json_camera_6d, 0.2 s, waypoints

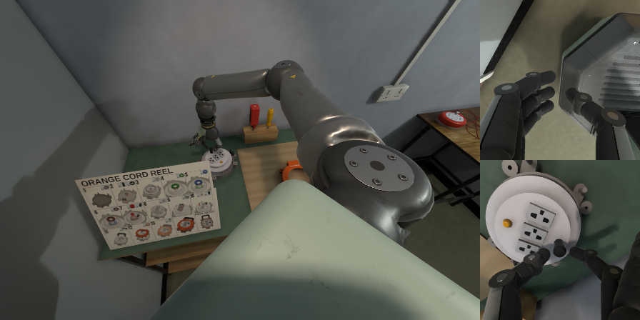R -143 -61 852, -6 59 81, -94 -30 15, 25, tips 0 -22 145, 23 97 134, 0 21 146, -23 100 131. L -248 863 722, 0 61 79, 69 -57 44, 13, tips 0 17 145, 23 -15 147, 0 -15 147, -23 -15 147. Base. Head -46 52. Camera 1537, 0 -62 -79
{"right": {"position": [-0.143, -0.061, 0.852], "rotation": [-0.336, 0.750, -0.570, -0.940, -0.304, 0.154], "gripper": 0.025, "thumb": [0.000, -0.022, 0.145], "index": [0.023, 0.097, 0.134], "middle": [0.000, 0.021, 0.146], "ring": [-0.023, 0.100, 0.131]}, "left": {"position": [-0.248, 0.863, 0.722], "rotation": [-0.722, -0.548, 0.423, 0.692, -0.571, 0.441], "gripper": 0.013, "thumb": [0.000, 0.017, 0.145], "index": [0.023, -0.015, 0.147], "middle": [0.000, -0.015, 0.147], "ring": [-0.023, -0.015, 0.147]}, "base": [0.000, 0.000, 0.000], "head": [-0.798, 0.902]}

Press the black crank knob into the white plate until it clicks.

{"right": {"position": [-0.129, -0.063, 0.839], "rotation": [-0.334, 0.744, -0.579, -0.941, -0.227, 0.252], "gripper": 0.025, "thumb": [0.000, -0.023, 0.145], "index": [0.023, 0.101, 0.131], "middle": [0.000, 0.020, 0.146], "ring": [-0.023, 0.104, 0.128]}, "left": {"position": [-0.248, 0.864, 0.722], "rotation": [-0.717, -0.548, 0.432, 0.697, -0.562, 0.444], "gripper": 0.014, "thumb": [0.000, 0.017, 0.145], "index": [0.023, -0.015, 0.147], "middle": [0.000, -0.015, 0.147], "ring": [-0.023, -0.015, 0.147]}, "base": [0.000, 0.000, 0.001], "head": [-0.798, 0.902]}
